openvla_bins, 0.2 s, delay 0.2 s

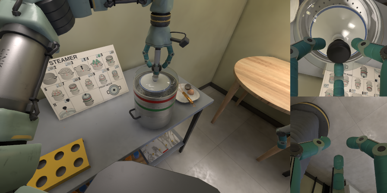R 412 148 352, 1 72 70, 82 40 -41, 30, tips 0 -23 146, 20 12 146, -20 12 146. L 46 -117 498, 0 72 70, -12 69 -71, 47, tips 0 31 146, 27 -16 146, -28 -16 146. Base. Head 14 44. Camera 570, 0 -72 -70

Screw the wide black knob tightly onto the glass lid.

128 128 128 128 128 128 55 128 128 128 128 128 128 128 128 128 128 126 128 128 111 112 87 128 128 128 128 128 128 128 128 128 128 128 128 128 128
